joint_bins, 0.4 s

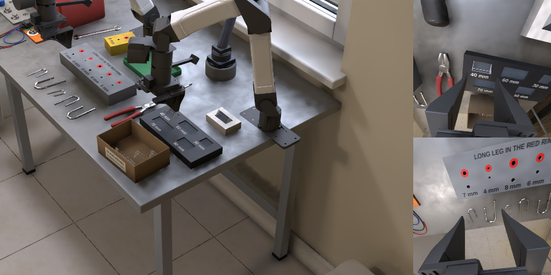R joints 1 22 77 78 89 -1, 397 -296 123, 4 1 -100, -2 100 1, 75. L joints 38 8 108 60 94 38, 277 109 65, 10 0 -100, 0 100 0, 56. Camera 1211 1417 1252, -49 -60 -63, -78 62 2

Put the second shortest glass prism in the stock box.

128 128 128 128 128 128 255 131 129 135 121 128 131 190
